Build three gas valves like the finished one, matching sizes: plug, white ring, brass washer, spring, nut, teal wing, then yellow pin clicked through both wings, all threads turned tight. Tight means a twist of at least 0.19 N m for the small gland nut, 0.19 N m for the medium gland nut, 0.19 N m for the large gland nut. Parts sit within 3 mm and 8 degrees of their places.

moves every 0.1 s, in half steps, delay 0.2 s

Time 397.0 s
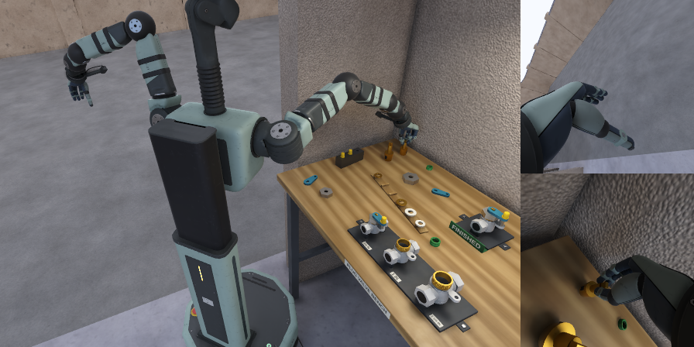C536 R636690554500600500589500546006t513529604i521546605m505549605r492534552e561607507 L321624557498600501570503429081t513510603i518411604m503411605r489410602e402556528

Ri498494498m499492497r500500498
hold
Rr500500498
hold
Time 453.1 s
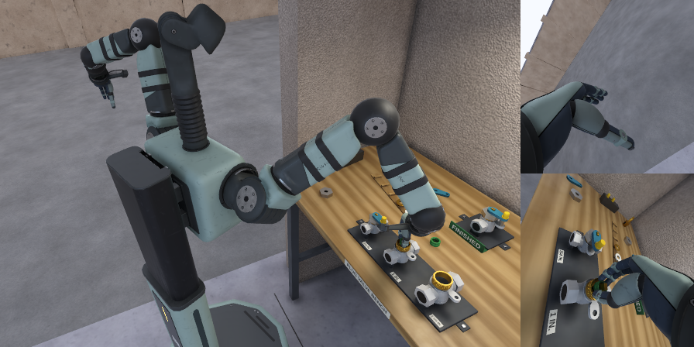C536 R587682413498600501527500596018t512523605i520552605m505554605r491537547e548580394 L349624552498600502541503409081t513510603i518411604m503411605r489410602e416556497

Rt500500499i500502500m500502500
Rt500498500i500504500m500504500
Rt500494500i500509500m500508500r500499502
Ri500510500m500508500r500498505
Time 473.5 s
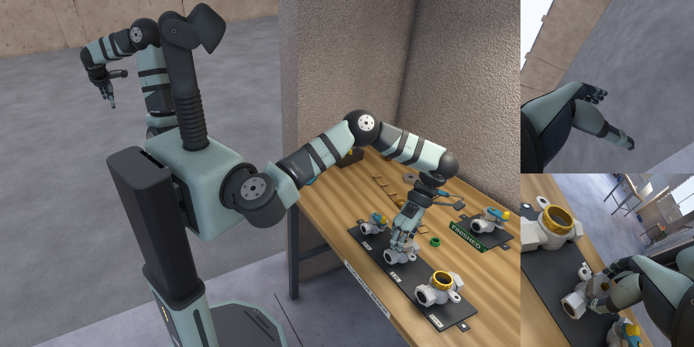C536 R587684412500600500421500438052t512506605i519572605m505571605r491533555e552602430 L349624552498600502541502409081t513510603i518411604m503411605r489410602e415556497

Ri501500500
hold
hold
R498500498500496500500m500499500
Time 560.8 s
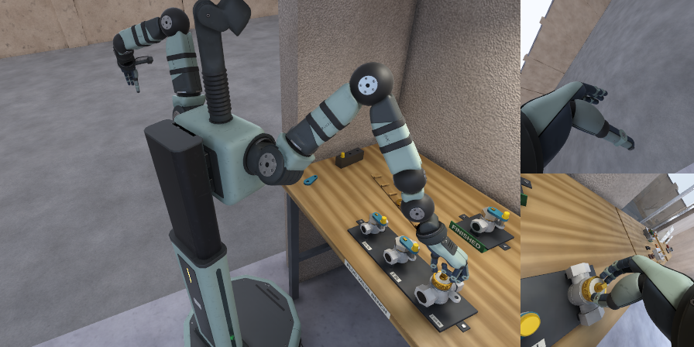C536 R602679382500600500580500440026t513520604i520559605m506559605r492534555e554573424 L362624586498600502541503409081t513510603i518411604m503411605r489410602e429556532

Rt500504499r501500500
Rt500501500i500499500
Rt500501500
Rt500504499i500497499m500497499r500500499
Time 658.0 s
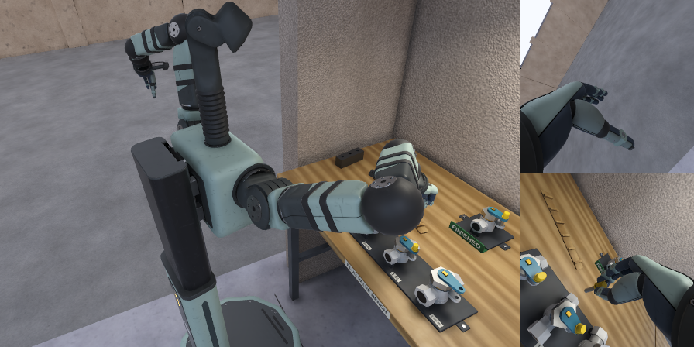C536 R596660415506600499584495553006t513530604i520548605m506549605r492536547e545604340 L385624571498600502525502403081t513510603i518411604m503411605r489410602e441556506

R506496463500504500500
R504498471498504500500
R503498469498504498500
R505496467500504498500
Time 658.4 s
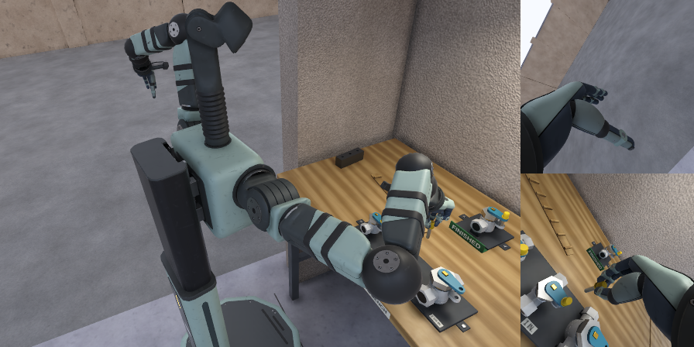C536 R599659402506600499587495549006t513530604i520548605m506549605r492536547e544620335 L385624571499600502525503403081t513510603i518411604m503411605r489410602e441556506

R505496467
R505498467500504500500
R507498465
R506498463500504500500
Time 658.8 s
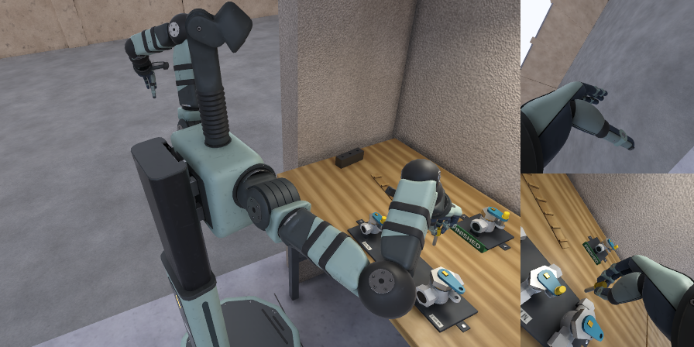C536 R600658396507600499588494548006t513530604i520548605m506549605r492536547e542628333 L385624570498600502525503403081t513510603i518411604m503411605r489410602e441556506

R506498461500504498500
R506496461500506498500
R504496463
R504496463500504500500
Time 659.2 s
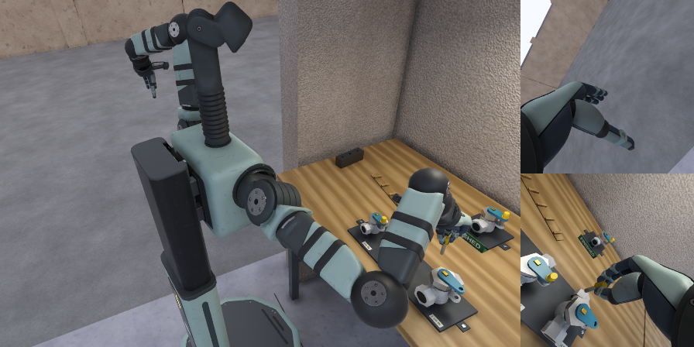C536 R602658388507600499589494544006t513530604i520548605m506549605r492536547e538630331 L385624571499600502525503403081t513510603i518411604m503411605r489410602e441556506

R509500452500506498500
R512504435500506498500e471514484
R512510437500506500500e469508483
R509520452500506500500e473504486
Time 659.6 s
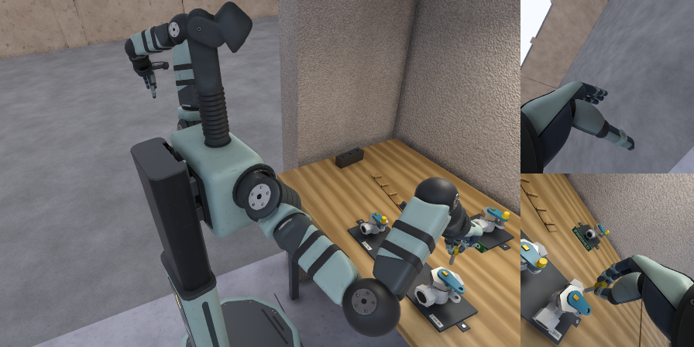C536 R604659379508600498591494541006t513530604i520548605m506549605r492536547e534632328 L385624571498600502525503403081t513510603i518411604m503411605r489410602e441556506

R504524473e478506489
R501522492e485500492
R498514500
hold
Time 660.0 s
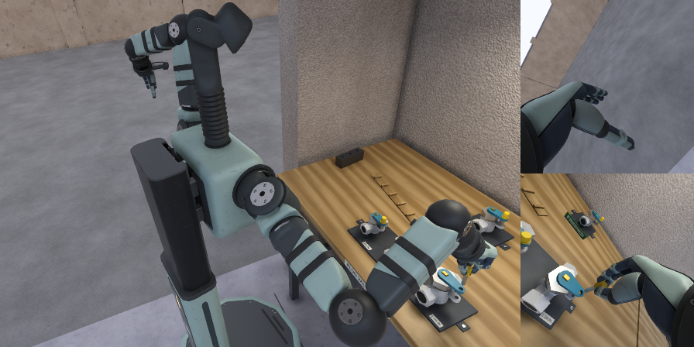C536 R606663370508600498592494539006t513530604i520548605m506549605r492536547e529632325 L385624570498600502525503403081t513510603i518411604m503411605r489410602e441557506

hold
R498500500
hold
hold
hold
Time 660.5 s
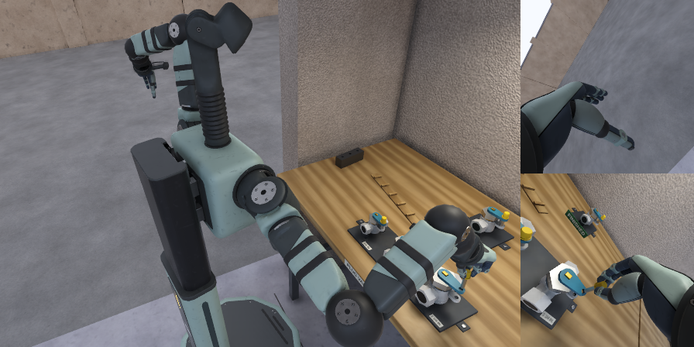C536 R606664370508600498592494539006t513530604i520548605m506549605r492536547e529632325 L385624570498600502525503403081t513510603i518411604m503411605r489410602e441557506

hold
hold
R496498503
R497498505
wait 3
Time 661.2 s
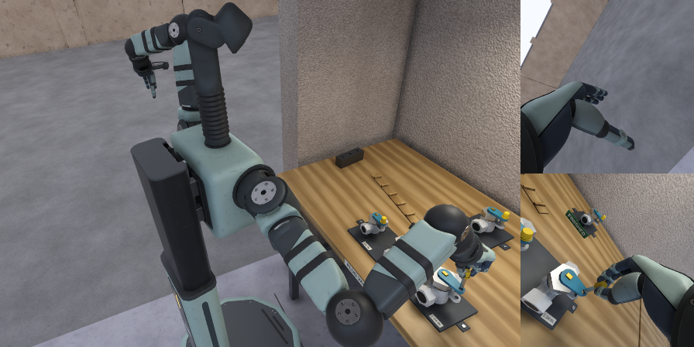C536 R606664371508600498592494539006t513530604i520548605m506549605r492536547e529632325 L385624570498600502525503403081t513510603i518411604m503411605r489410602e441557506

hold
hold
R497500496505500503500
R499502496507500507500
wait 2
R500502498
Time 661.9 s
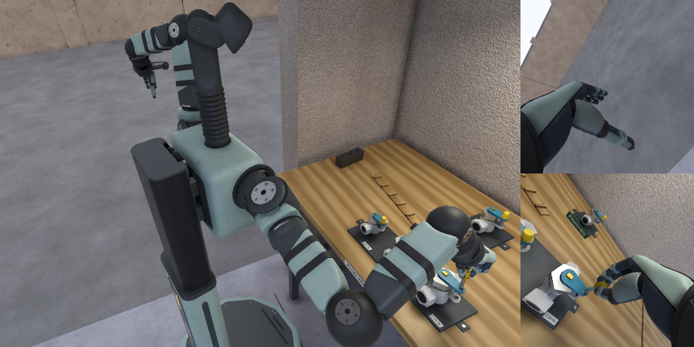C536 R606665370505600501592495539006t513530604i520548605m506549605r492536547e529632325 L385624570498600502525503403081t513510603i518411604m503411605r489410602e441557506

R500504498
R502506498
R502506500
R500508500
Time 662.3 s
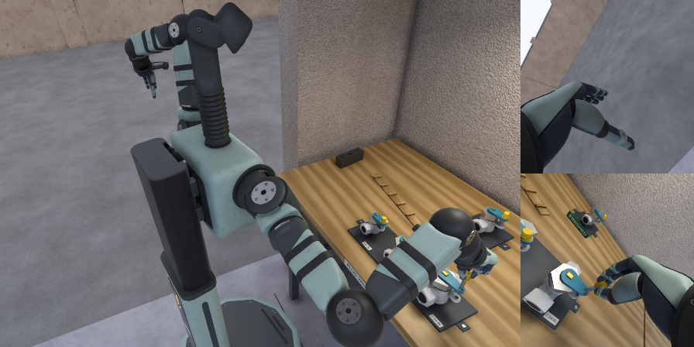C536 R606666370505600501592495539006t513530604i520548605m506549605r492536547e529632325 L385624570499600502525503403081t513510603i518411604m503411605r489410602e441557506

R498508500
hold
hold
R498500500
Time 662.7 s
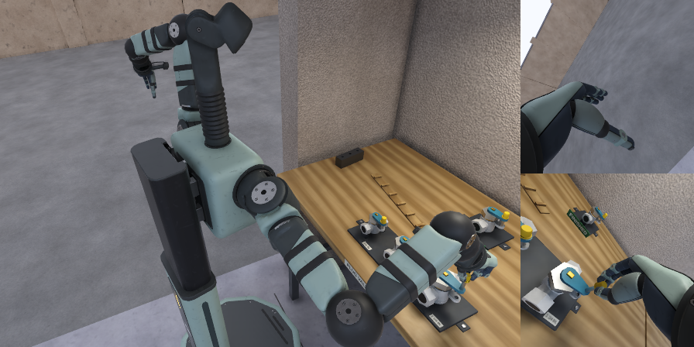C536 R606668370505600501592495539006t513530604i520548605m506549605r492536547e528632325 L385624570499600502525503403081t513510603i518411604m503411605r489410602e441557506

hold
hold
hold
R498506500500500502500
R498516500
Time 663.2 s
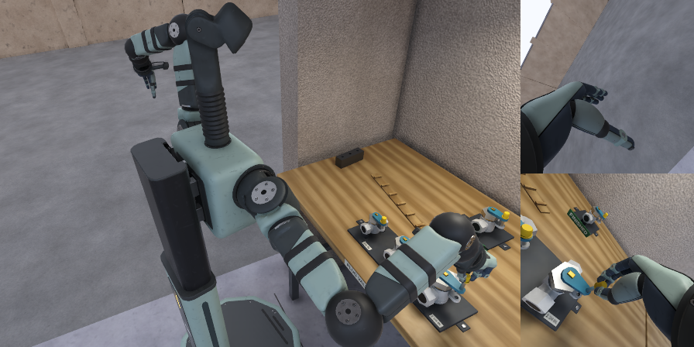C536 R606668370505600501592495539006t513530604i520548605m506549605r492536547e528633325 L385624570499600502525503403081t513510603i518411604m503411605r489410602e441557506

R498522500
R496520499
R494512499
R491502497
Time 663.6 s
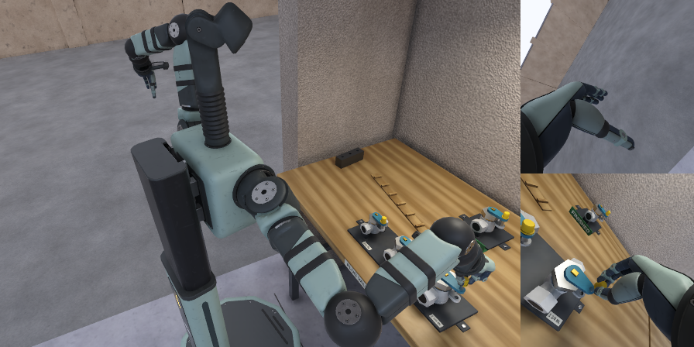C536 R606672370504600501592496538006t513530604i520548605m506549605r492536547e527633325 L385624570498600502525503403081t513510603i518411604m503411605r489410602e441557506

R489498498
R489498498
hold
hold
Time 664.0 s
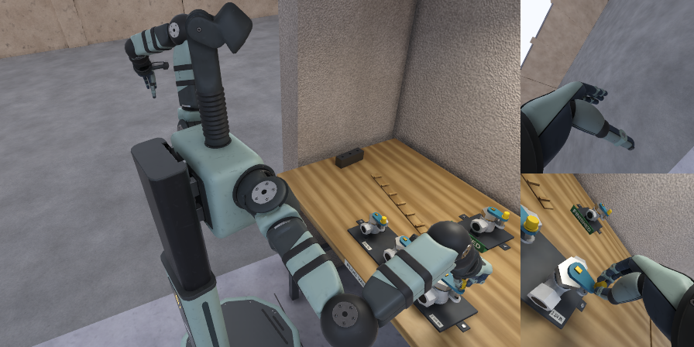C536 R605673369504600501592496539006t513530604i520548606m506549605r492536547e526634324 L385624570498600502525503403081t513510603i518411604m503411605r489410602e441557506

R498498500
R502498502
R502498502
hold
hold
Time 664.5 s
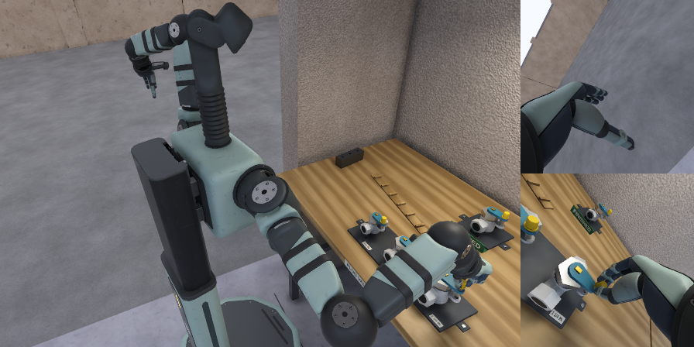C536 R605673370504600501592496538006t513530605i520548605m506549605r492536547e527634325 L385624570499600502525503403081t513510603i518411604m503411605r489410602e441557506

R502500502498500500500
R504500501
Rt500513495i498493497
R502502500
R502506500
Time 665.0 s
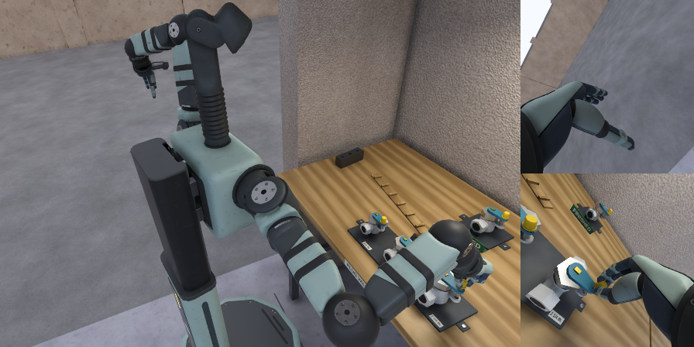C536 R606673370503600500592497539006t513530605i520548605m506549605r492536547e528633325 L385624570499600502525503403081t513510603i518411604m503411605r489410602e441557506

R500510500
R500516500
R500520500
R500524498i499494498m499495498
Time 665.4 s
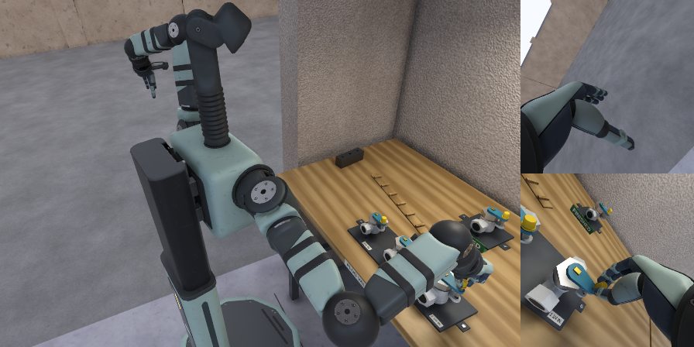C536 R606673370504600501592496538006t513529604i520547605m506548604r492536547e527633325 L385624571499600502525503403081t513510603i518411604m503411605r489410602e441557506

R500526498
hold
hold
Ri499495498m500496499
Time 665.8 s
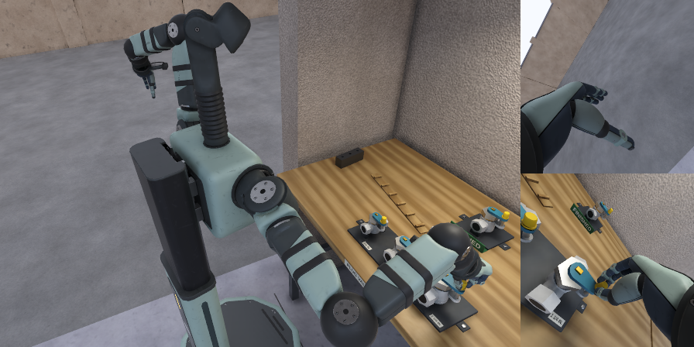C536 R606675370504600501592496538006t512529604i520547605m505548604r492536547e527633325 L384624571499600502525502403081t513510603i518411604m503411605r489410602e441557506

hold
hold
R502518498
R502520500
hold
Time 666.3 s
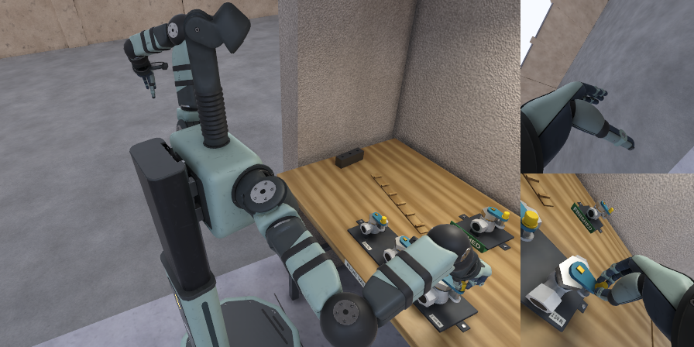C536 R606675370504600501592496538006t512529604i520547605m505548604r492536547e527634325 L384624571499600502525502403081t513510603i518411604m503411605r489410602e441557506

hold
R502516498
hold
hold
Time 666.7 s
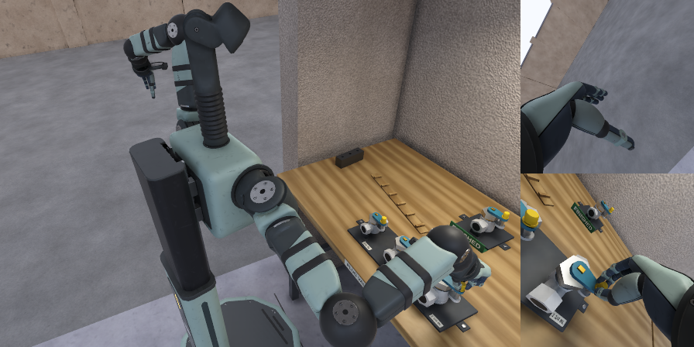C536 R606676370504600501592496538006t512529604i520547605m505547604r492536547e527634325 L384624571499600502525503403081t513510603i518411604m503411605r489410602e441557506

hold
R500508500
R500502500
R500496500
R500490500
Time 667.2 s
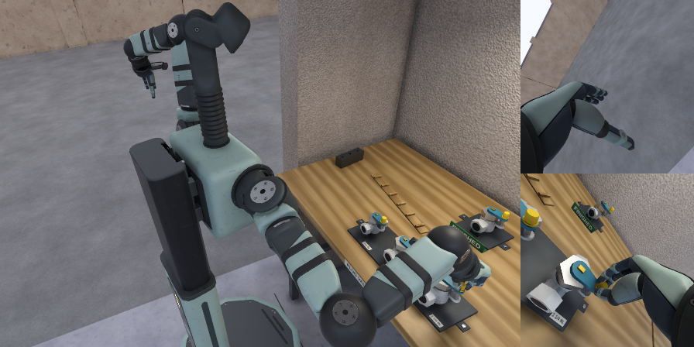C536 R606676370504600501592496538006t512529604i520547605m505548604r492536547e527634325 L385624571499600502525503403081t513510603i518411604m503411605r489410602e441557506

R500490500t501515495
Rt501511497i499496499m500497499
Rt500504499i500498500m500499500
Rt500499500i500500499m500500499
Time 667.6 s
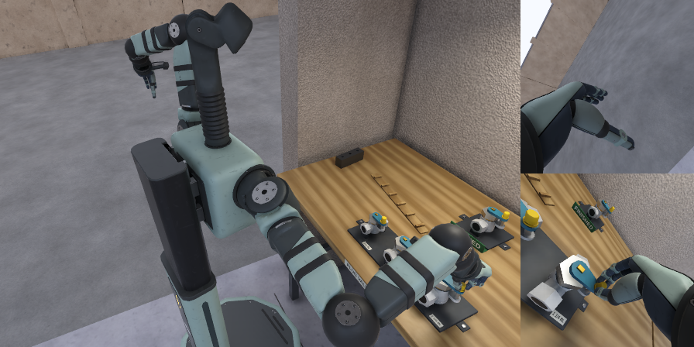C536 R606675370503600500592497539006t513529604i520548605m505548605r492536547e527634325 L385624570498600502525503403081t513510603i518411604m503411605r489410602e441557505

Ri500500499m500500499
Rt500499499i500501499m500501499
Ri500502500m500502500
Rt500498499i500504500m500504500
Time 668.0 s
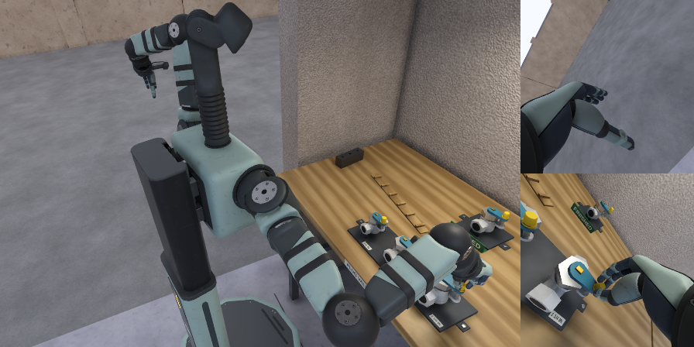C536 R606675370503600500592497538010t513526604i521549605m505550605r492536547e527633325 L385624570498600502525503403081t513510603i518411604m503411605r489410602e441557505

Rt500494500i500507501m500507501r500499502
Rt500492500i500508500m500508500r500499504
Rt500495500i500506500r500499504
Rt500498500r500499505
Rr500499504
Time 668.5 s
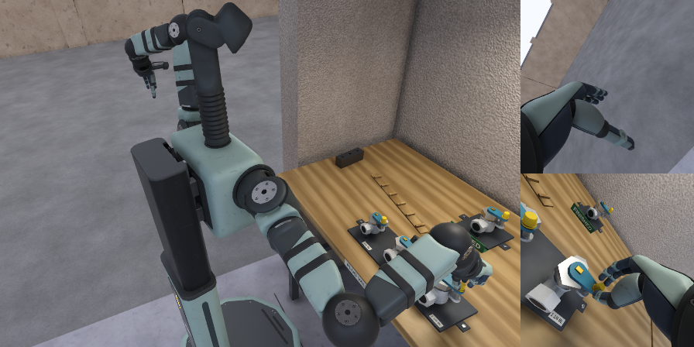C536 R606675370503600500592497539025t513520604i520557605m505557605r492535550e527633325 L385624570499600502525503403081t513510603i518411604m503411605r489410602e441557506

Ri499501501r500499504
hold
hold
R498480500
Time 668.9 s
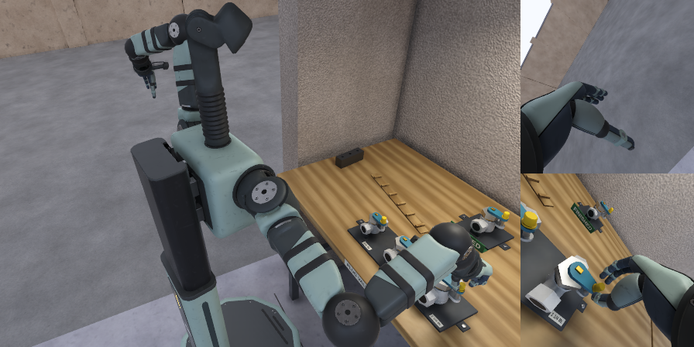C536 R606675370503600500592497539026t513520604i520559605m505558605r492534555e527633325 L385624570499600502525503403081t513510603i518411604m503411605r489410602e441557506

R498458498t500498501i500502500m501502501
R491444495t500495501i500506500m501506501
R484442490t500491500i500509499m500509500
R477442485t500489500i500511500m500511500e495486497
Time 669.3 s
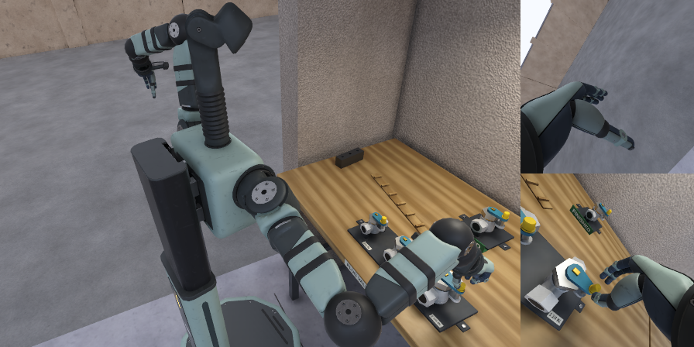C536 R606669370504600501592497539028t513519604i520560606m505559605r492534555e529632325 L385624570498600502525503403081t513510603i518411604m503411605r489410602e441557506

R473444482t500488500i500511500m500511500e491478493
R469448481t500491500i500508500m500509500e482468491 Le500500502
R471452480e476462490 Le501502504
R475460486i500502500e477466494
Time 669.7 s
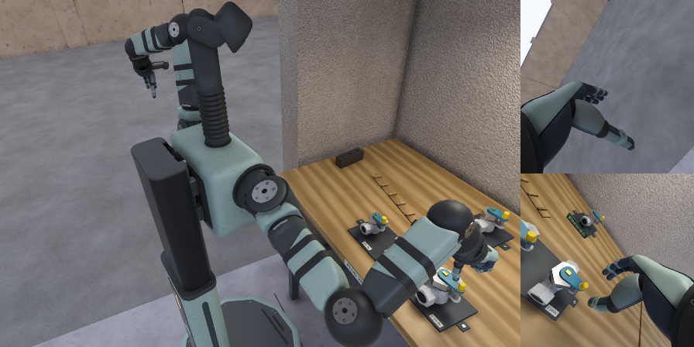C536 R601656366503600501592496539055t512506605i520573606m505573605r492534555e526628324 L385624570499600502525503403081t513510603i518411604m503411605r489410602e441557506

R487476494e489480498
hold
hold
hold
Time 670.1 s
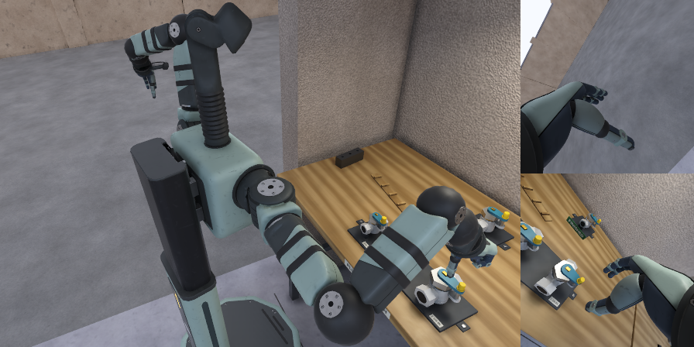C536 R597651364503600501592497539060t513503605i520576606m505576605r492534555e523624323 L385624570499600502525503403081t513510603i518411604m503411605r489410602e441556506

hold
hold
hold
hold
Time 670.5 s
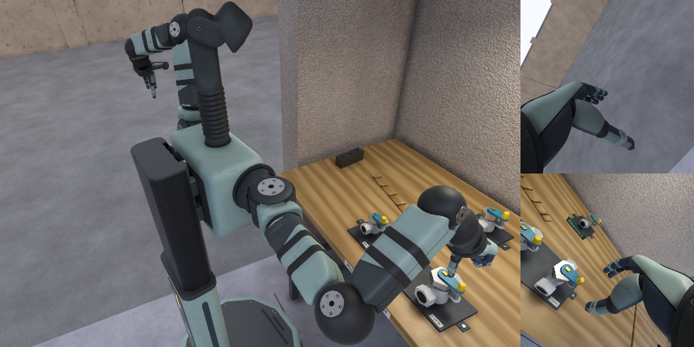C536 R598651364503600501592497539060t513503605i520576606m505576605r492534555e524624323 L385624570499600502525503403081t513510603i518411604m503411605r489410602e441556506

hold
hold
hold
hold
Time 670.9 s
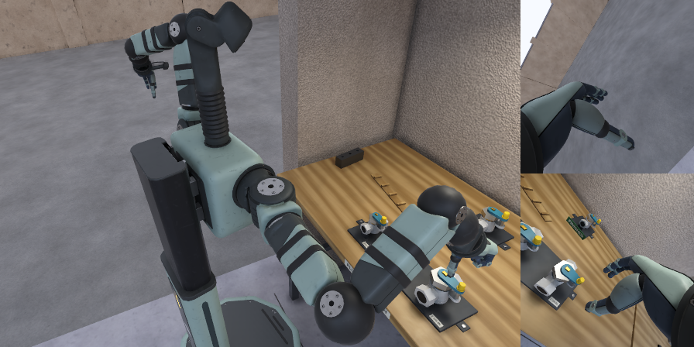C536 R598651364503600501592497539060t513503605i520576606m505576605r492534555e524624323 L385624570499600502525503403081t513510603i518411604m503411605r489410602e441556506

hold
hold
hold
hold
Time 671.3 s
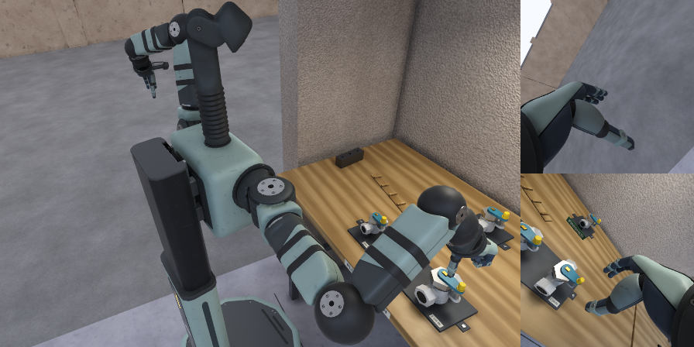C536 R598651364503600501592497539060t513503605i520576606m505576605r492534555e524624323 L385624570499600502525503403081t513510603i518411604m503411605r489410602e441556506

done
